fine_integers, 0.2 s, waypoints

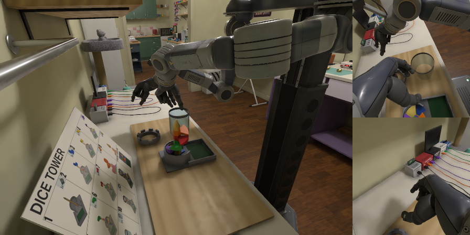R 556 -294 172, 58 31 -76, 46 -89 -1, 34, tips 15 13 124, 15 81 126, 6 43 74, -10 40 66, -21 39 59. L 417 -97 203, -34 7 -94, -19 97 14, 54, tips 15 -12 125, 24 -81 125, 6 -82 125, -10 -40 66, -22 -39 60. Base. Camera 628 560 502, -27 -85 -46, -95 32 -4
55570,-29394,17228,-27145,-6499,-10020,3436,1462,1293,12443,1469,8116,12585,640,4342,7406,-972,4010,6571,-2141,3879,5939,41692,-9695,20276,3036,-27858,-1525,5379,1532,-1236,12466,2362,-8075,12508,634,-8155,12524,-968,-4010,6615,-2157,-3889,5981,0,0,0

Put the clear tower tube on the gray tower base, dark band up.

56191,-31430,17313,-27455,-6794,-9847,3449,1443,1265,12440,1466,8113,12587,641,4343,7416,-974,4014,6561,-2116,3893,5854,40632,-11347,19894,6089,-26695,-398,5387,1536,-1230,12466,2359,-8092,12509,630,-8159,12520,-973,-4012,6585,-2139,-3883,5983,5,-2,-1
